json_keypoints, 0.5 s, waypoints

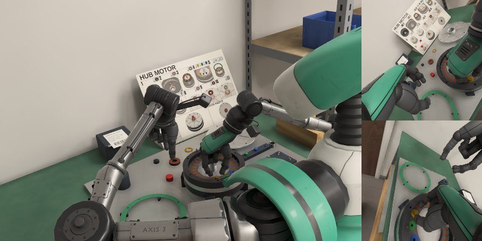R 421 35 116, 0 -1 -100, 46 89 0, 8, tips 16 30 124, 16 63 125, 7 43 67, -10 41 60, -22 41 54. L 469 147 215, -1 1 -100, -91 41 1, 36, tips 15 -21 124, 24 -73 125, 6 -72 125, -10 -40 66, -21 -39 60. Base. Camera -269 554 742, 76 -46 -46, -56 -83 -9
{"right": {"points": [420.0, 36.0, 235.6, 414.2, 22.6, 115.7, 426.9, 47.5, 115.5], "thumb": [16.0, 30.3, 124.0], "index": [15.6, 63.2, 125.3], "middle": [6.6, 43.3, 67.2], "ring": [-9.9, 41.2, 59.5], "little": [-22.0, 40.8, 53.9]}, "left": {"points": [470.2, 145.8, 334.8, 443.1, 158.2, 215.2, 494.2, 135.1, 214.4], "thumb": [14.6, -21.4, 124.3], "index": [24.0, -72.7, 124.9], "middle": [6.1, -72.3, 125.0], "ring": [-9.8, -40.4, 66.4], "little": [-21.1, -39.5, 59.9]}, "base": [0.0, 0.0, 0.000]}

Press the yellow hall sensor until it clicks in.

{"right": {"points": [406.8, 37.4, 233.5, 412.7, 21.2, 114.3, 422.9, 41.0, 114.1], "thumb": [14.7, 33.8, 123.9], "index": [15.4, 58.6, 125.4], "middle": [6.6, 43.5, 74.4], "ring": [-9.9, 40.3, 66.3], "little": [-20.6, 39.2, 59.4]}, "left": {"points": [470.3, 145.6, 334.8, 443.2, 158.0, 215.2, 494.3, 134.9, 214.4], "thumb": [14.6, -20.8, 124.3], "index": [24.0, -72.6, 124.9], "middle": [6.1, -72.4, 125.8], "ring": [-9.8, -40.5, 65.9], "little": [-20.9, -38.6, 60.4]}, "base": [0.0, 0.1, 0.000]}
